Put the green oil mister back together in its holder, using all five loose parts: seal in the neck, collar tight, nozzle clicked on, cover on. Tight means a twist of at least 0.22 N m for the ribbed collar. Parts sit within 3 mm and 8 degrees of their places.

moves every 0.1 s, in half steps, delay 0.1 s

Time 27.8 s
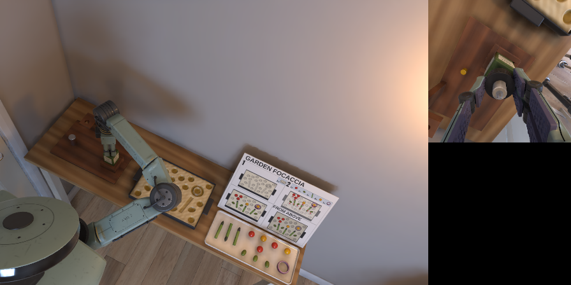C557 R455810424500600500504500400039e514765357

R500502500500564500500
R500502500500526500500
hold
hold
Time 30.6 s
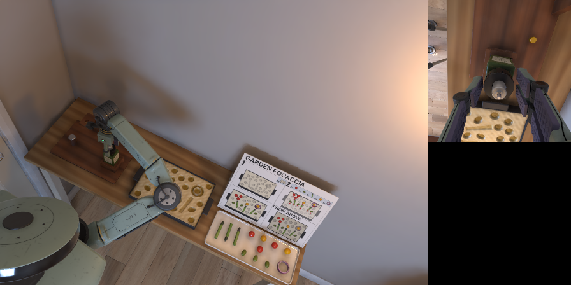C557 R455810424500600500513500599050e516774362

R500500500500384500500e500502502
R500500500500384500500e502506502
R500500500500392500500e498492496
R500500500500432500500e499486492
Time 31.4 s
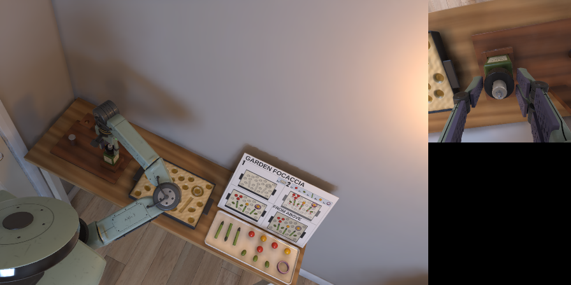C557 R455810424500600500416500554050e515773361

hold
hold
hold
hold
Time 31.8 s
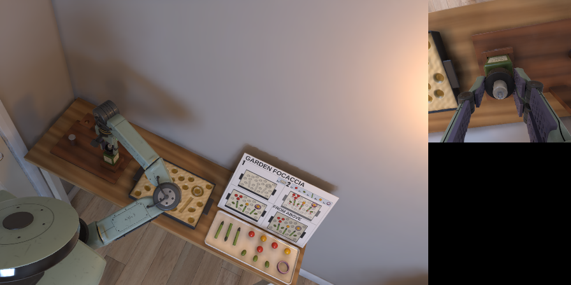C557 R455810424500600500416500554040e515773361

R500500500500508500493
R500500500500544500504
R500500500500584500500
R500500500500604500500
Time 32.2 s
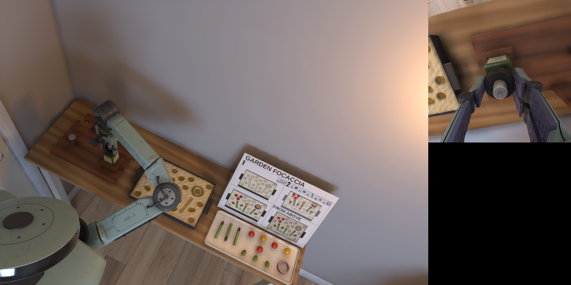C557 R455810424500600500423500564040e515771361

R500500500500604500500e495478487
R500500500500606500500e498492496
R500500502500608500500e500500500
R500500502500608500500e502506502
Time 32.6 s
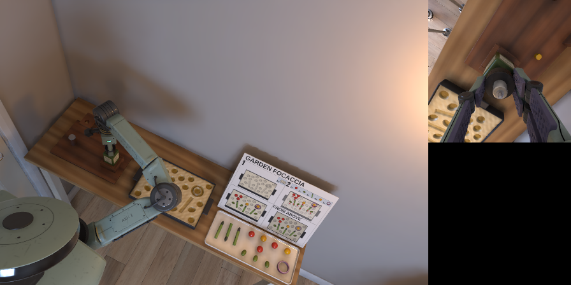C557 R455810424500600500488500599040e514766358

R500500500500608500500e500500498
R500502500502610500500e500498496
R500502500502606500500e501494494
R500502502500608500500e502504502
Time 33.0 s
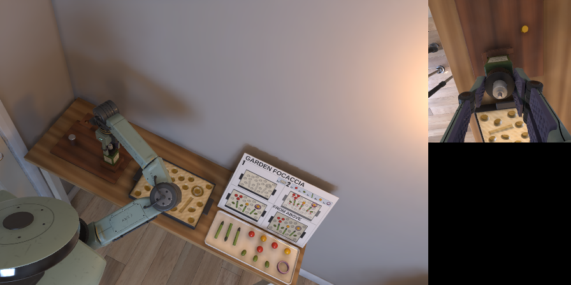C557 R455810424500600500561500579040e514765358

R500500502500608500500e500500500
R500500502500608500500e502504500
R500502502502608500500e502506502
R500500502502608500500e500502500
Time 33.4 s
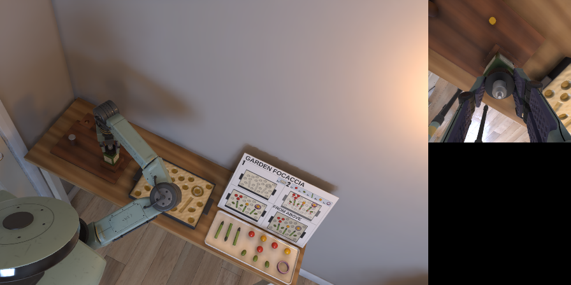C557 R455810424500600500599500513040e514765358

R500500500500610500500e502506502
R500502500500610500500e498494496
R500502500500606500500e500498498
R500502500502606500500e500498498
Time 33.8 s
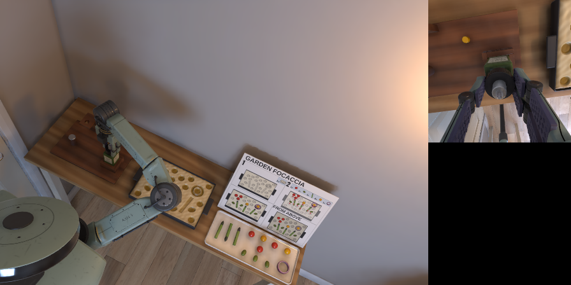C557 R455810424500600500579500439040e514765358

R500500502500606500500e502504500
R500500502500608500500e502506502
R500500502502608500500e500500498
R500500500502608500500
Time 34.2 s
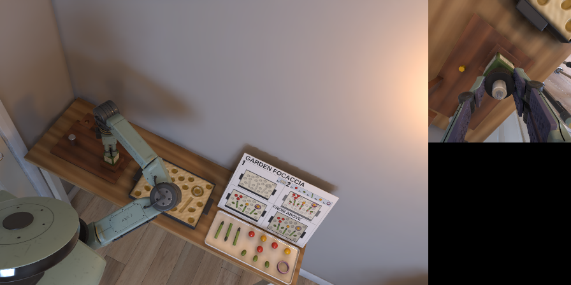C557 R455810424500600499514499401040e514766358

R500500500502600500500
R500500502502566500500
R500500502
hold
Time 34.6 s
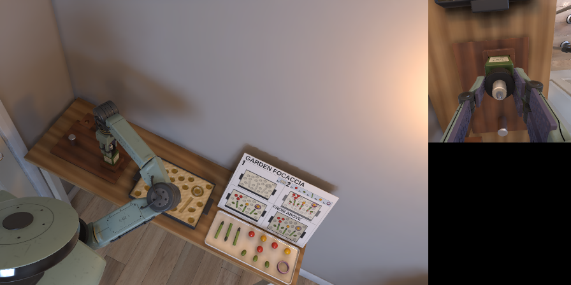C557 R455810424500600500451500413040e512760355

R500500502502500500500
hold
R500500502502500500510
R500500502502500500509
R500500500
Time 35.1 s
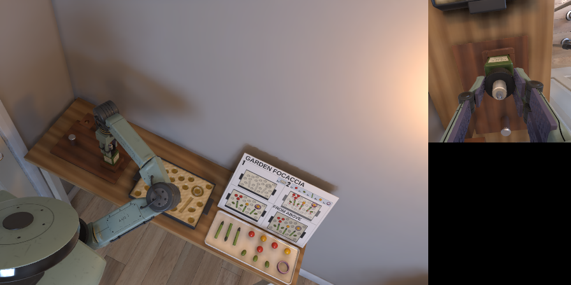C557 R455810424500600500449500414042e511759355

hold
R500500498500492500500
R500500500500456500500e511528513
R500500500500418500500
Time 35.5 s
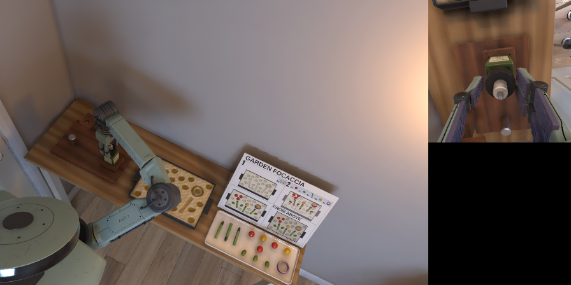C557 R455810424500600500450500413049e512759354

R500502500500396500500
R500500500500392500500
R500500500500394500500e511550527
R500500500500392500500
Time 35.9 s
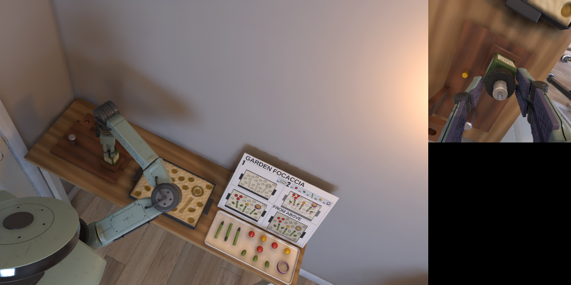C557 R455810424500600500515500401049e515769359

R498502500500394500500e501516510
R500502500500392500500e498500502
R500500500500392500500e498496500
R500500500500392500500e500504504
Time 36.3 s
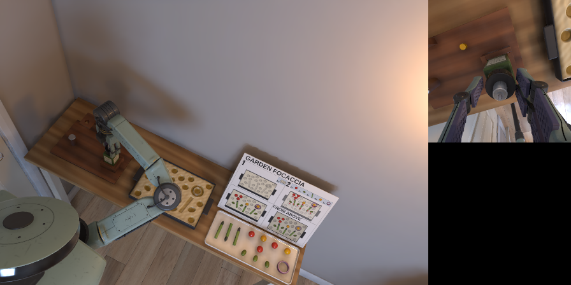C557 R455810424500600500580500440049e516774362

R500500500500394500500e500498500
R500500500500394500500e498492496
R500500500500392500500e500500500
R500500500500392500500e500500500
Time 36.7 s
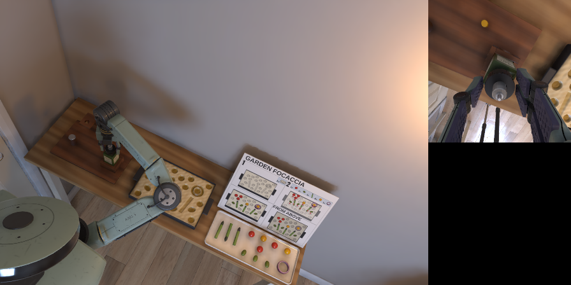C557 R455810424500600500599500513049e516774362

R500500500500392500500e500504504
R500500500500392500500e500500500
R500500500500392500500e500500500
R500500500500394500500e501492494
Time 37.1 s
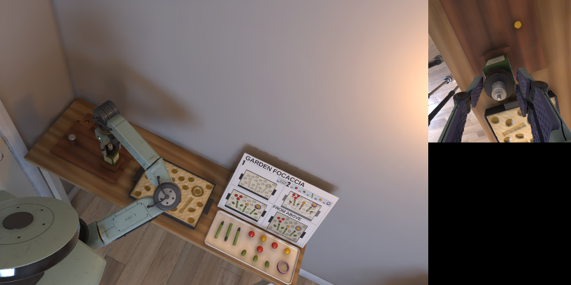C557 R455810424500600500561500579049e516774362

R500500500500392500500e502504500
R500500500500392500500e500498498
R500500500500394500500e502506502
R500500500500392500500e500498498
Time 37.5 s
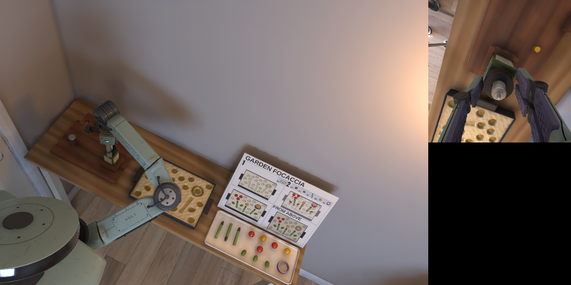C557 R455810424500600500489500599049e516774362

R500500500500394502500e500506504
R500500500500400500500e498494498
R500500500500438500500e499488494
R500500500500474500500
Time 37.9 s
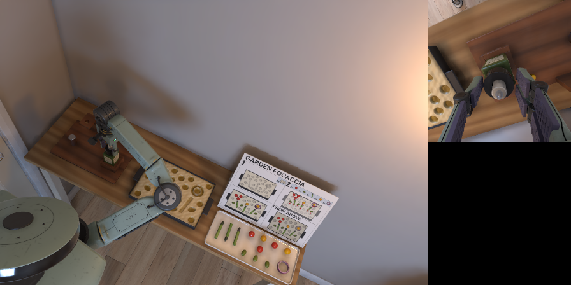C557 R455810424500600500423500564049e516774362

R500500500500496500500
R500500500500500500487
hold
hold
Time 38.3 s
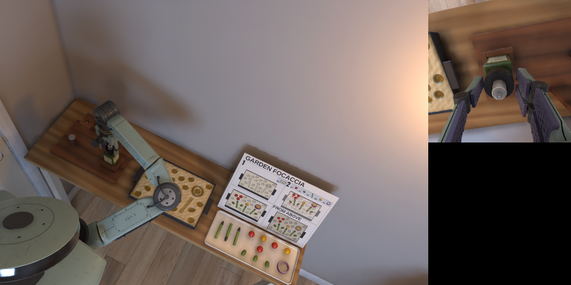C557 R455810424500600500417500555048e516773361

hold
hold
hold
R500500500500508500493
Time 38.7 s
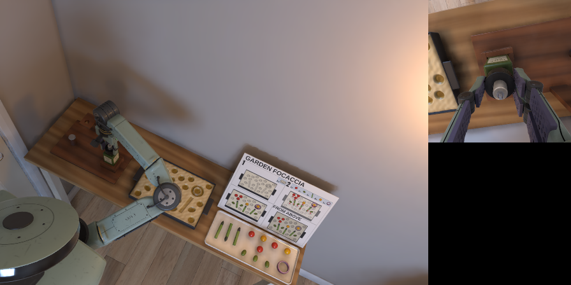C557 R455810424500600500417500555040e516773361

R500500500500544500504
R500500500500582500500
R500500500500602500500
R500500500500608500500e493476487
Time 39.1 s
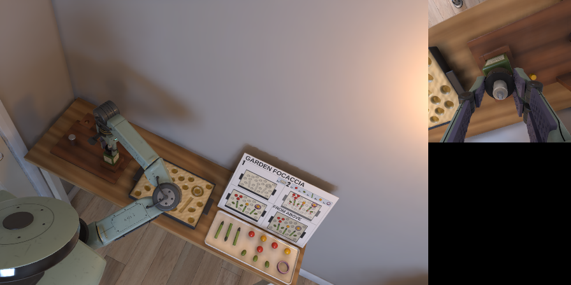C557 R455810424500600500436500577040e515770360

R500500500500608500500e495482491
R500500502500608500500e498496500
R500500502500606500500e500498500
R500500500500606500500e500502502
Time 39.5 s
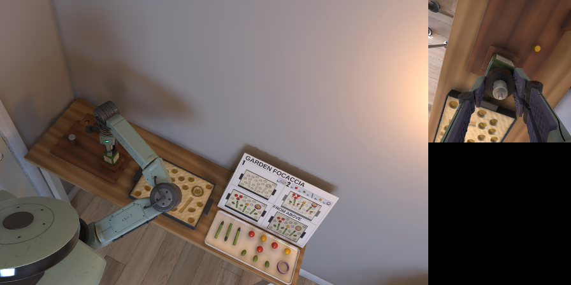C557 R455810424500600500510500600040e514765357

R500500500500606500500e502504500
R500500500500606500500e500500498
R500500500500608500500e502506502
R500500500500608500500e502504500
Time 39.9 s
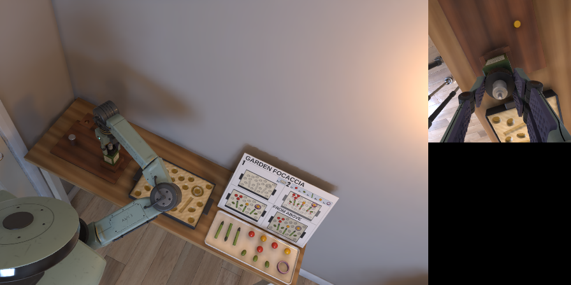C557 R455810424500600500576500564040e514765358

R500500502500608500500e502504502
R500500502500608500500e498494496
R498500500502606500500e500496496
R498500500502610500500e502502498
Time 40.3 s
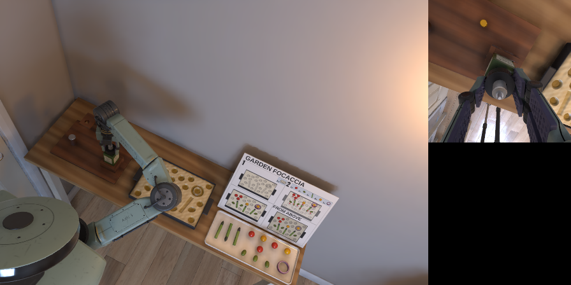C557 R455810424500600499600500493040e514766358

R500500502502608500500e502500498
R500500502500608502500e502506502
R500500500500608500500e502504500
R500500500500606500500e502504500
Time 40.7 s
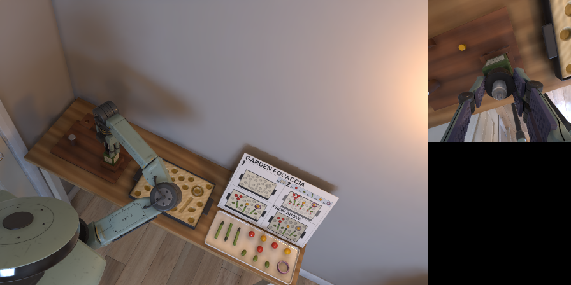C557 R455810424500600500565500424040e514766358

R500500500502608500500e501496494
R500500500502608500500e500498496
R500500500500610500500
R500500502500602500500e490468483
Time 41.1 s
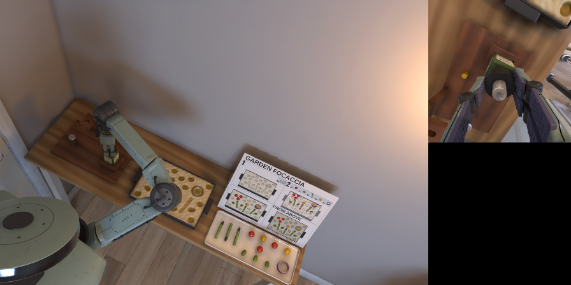C557 R455811424500600500495500400040e514765357

R500500500500566500500
hold
R500500500502504500500
hold
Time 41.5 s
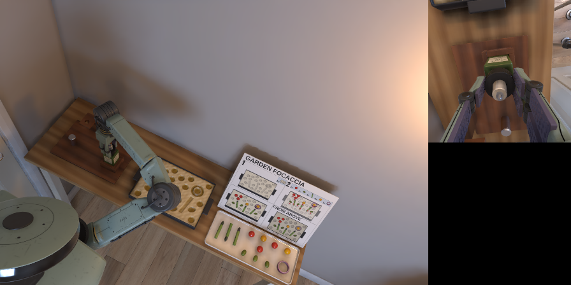C557 R455811424500600500448500414040e512761355

hold
R500500502500500500510
hold
hold
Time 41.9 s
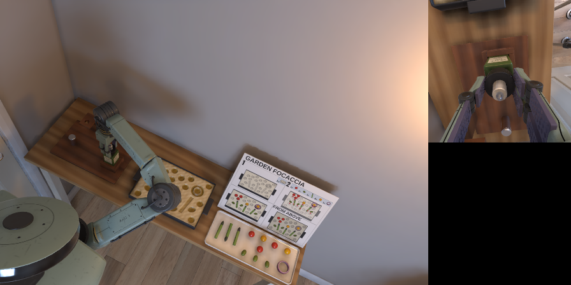C557 R455811424500600500448500415040e512761355

hold
R500500500500492500500
R500500500500454500500
R500500500500414500500
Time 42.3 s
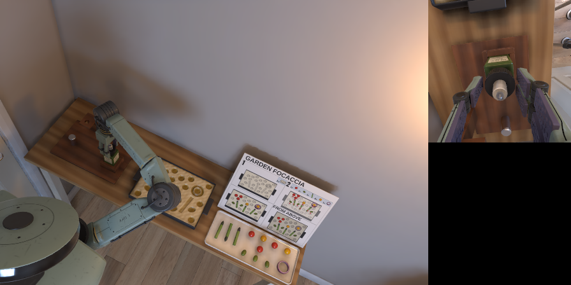C557 R455811424500600500450500413050e512761355

R502500500500390500500e518554526
R500500500500386500500
R500502500500386500500
R498502500500384500500e505528515
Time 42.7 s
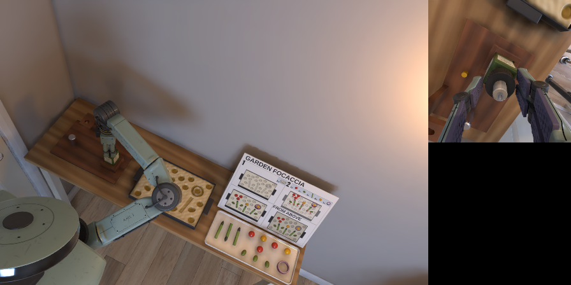C557 R455810424500600500518500402050e515770360

R500500500500386500500e503516506
R500500498500388500500e500498498
R500500500500386500500e500498498
R500500500500384500500e500496498
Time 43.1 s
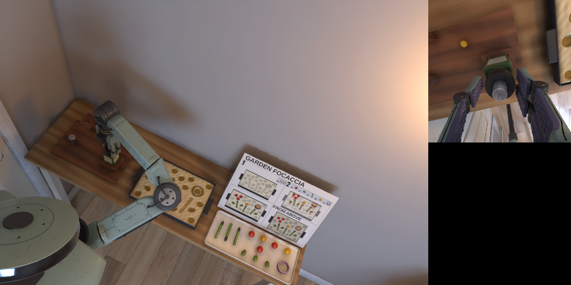C557 R455811424500600500584500446050e516774362

R500500500500384500500e502506502
R500500500500386500500e500502500
R500500500500386500500e500496496
R500500500500386500500e500498498
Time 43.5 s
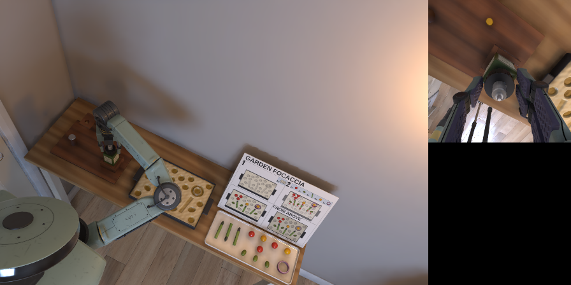C557 R455811424500600500597500526050e516775362

R500500500500384500500e500494496
R500500500500386502500e502506502
R500500500500386500500e500500500
R500500500500386500500e500504502
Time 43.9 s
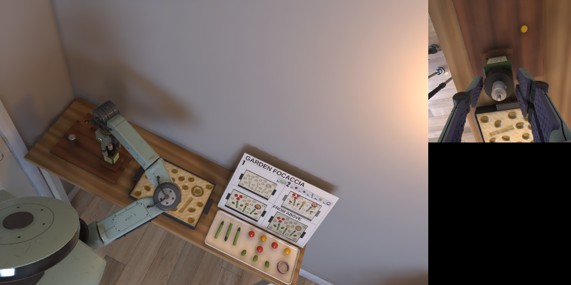C557 R455810424500600500546500589050e516774362

R500500500500386500500e500498498
R500500500500384500500e502506502
R500500500500386500500e500500500
R500500500500386500500e500498498
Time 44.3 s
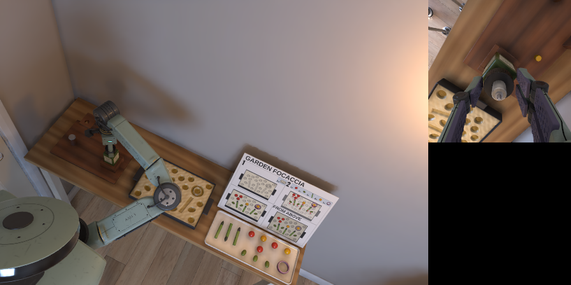C557 R455811424500600500466500594050e516775362

R500500500500386500500e500498500
R500500500500386500500e500494496
R500500500500388500500e500504502
R500500500500394500500e498496498
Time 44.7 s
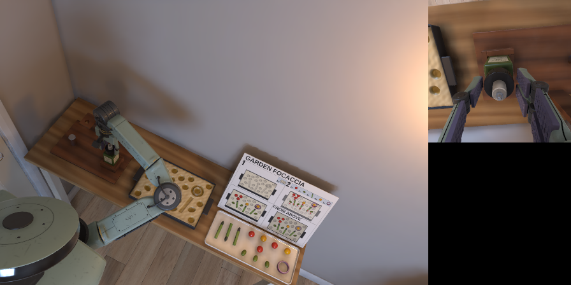C557 R455811424500600500408500538050e516774362

R500500500500432500500e498490496
hold
hold
R500500500500500500486
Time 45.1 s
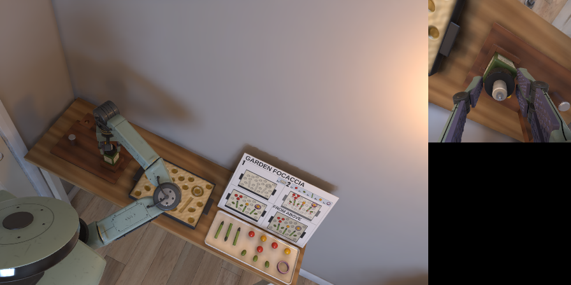C557 R455810424500600500401500488050e516773361

R500500500
hold
hold
hold
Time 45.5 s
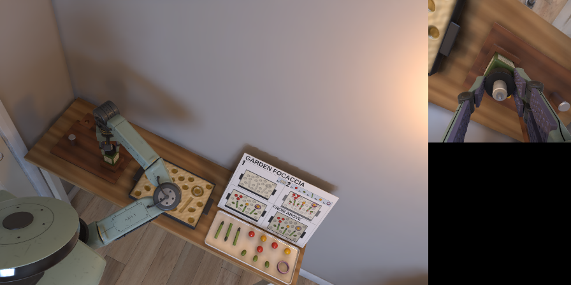C557 R455811424500600500401500488041e516773361

hold
R500500500500508500493
R500500500500544500504
R500500500500584500500
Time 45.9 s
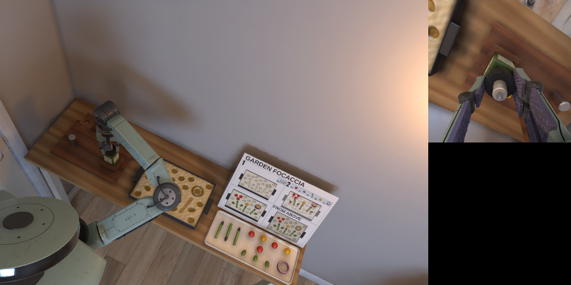C557 R455811424500600500401500490040e516773361

R500500500500604500500
R500502500500608500500e493474485
R500502500500610500500e497488494
R500502500500608500500e500500500
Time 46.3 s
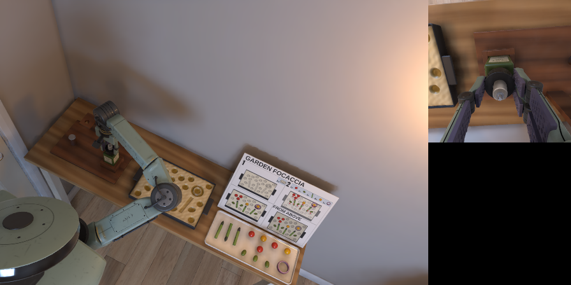C557 R455811424500600500416500554040e514766358

R500500500500610500500e498494498
R500500500500608500500e498498500
R500502500500608500500e500504502
R500502502500608500500e500500500
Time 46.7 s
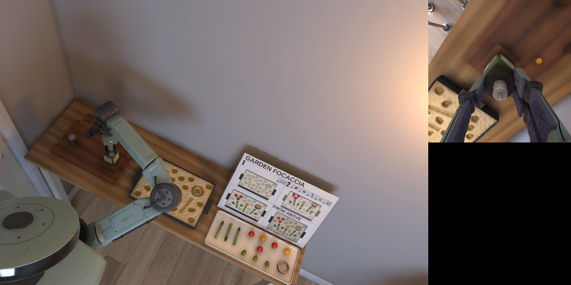C557 R455811424500600500479500598040e514766357

R500502502500608500500e502504502
R500502502500608500500e500502502
R500502502500610500500e502504502
R500502500500610500500e502504502
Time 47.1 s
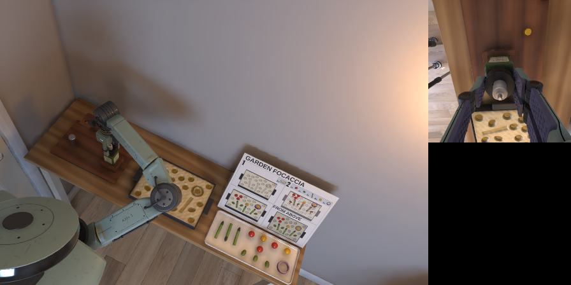C557 R455811424500600500554500584040e514766358

R500502500500610500500e500500500
R500502500500610500500e498498498
R500502502500610500500e498496498
R500502502500610500500e500502502
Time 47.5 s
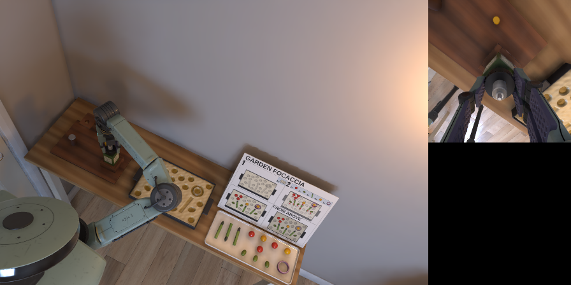C557 R455811424500600500598500521040e514766357

R500502502500608500500e500500500
R500502500500610500500e500502502
R500502500500608500500e502506502
R500502500500608500500e500502500
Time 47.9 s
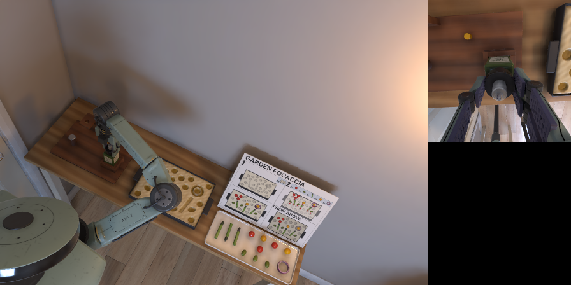C557 R455811424500600500584500446040e514766357

R500502502500590500500e498492496
R500502502500570500500e502504502
R500502500500554500500e504510504
R500502500500538500500
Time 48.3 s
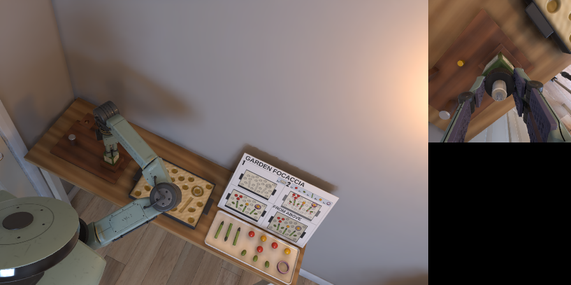C557 R455811424500600500533500406040e514766358

R500500500500522500500
hold
hold
R500502502500520500500
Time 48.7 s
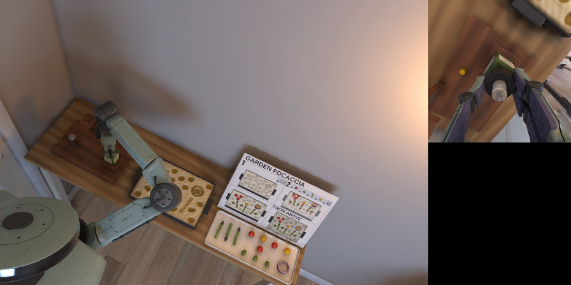C557 R455811424500600500516500401040e514765357

R500502502500540500500e502502500
R500502502500554500500e504510504
R500502502500558500500
R498502502502554500500
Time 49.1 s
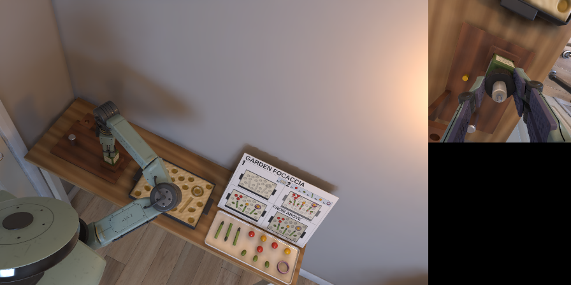C557 R455811424500600499494499400040e514766358

R498502502502542500500
R496502502502526500500e498494496
hold
hold
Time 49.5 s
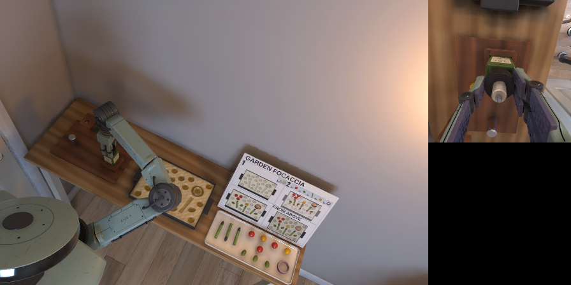C557 R455811424500600500466500406040e513763356

hold
R500500502500500502510
hold
hold
